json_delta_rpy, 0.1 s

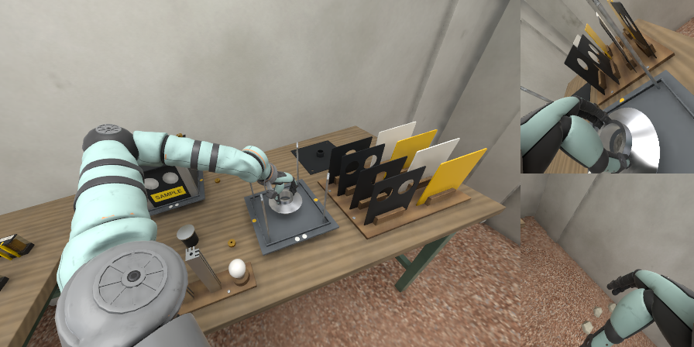R 442 -418 1124, 0 0 -100, 87 -50 0, 81, tips 13 -10 103, 18 89 104, 3 90 105. L 483 346 871, 0 0 -100, -99 16 0, 44, tips 13 -9 104, 18 -66 105, 4 -66 105. Base. Head 45 30. Camera 162 64 1316, 50 61 -62, 69 -71 -14

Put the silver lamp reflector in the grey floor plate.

{"left": {"position": {"x": 0.5, "y": 0.0, "z": -2.0}, "rotation": {"roll": 0.1, "pitch": -0.1, "yaw": 0.0}, "grip": 0.36}}
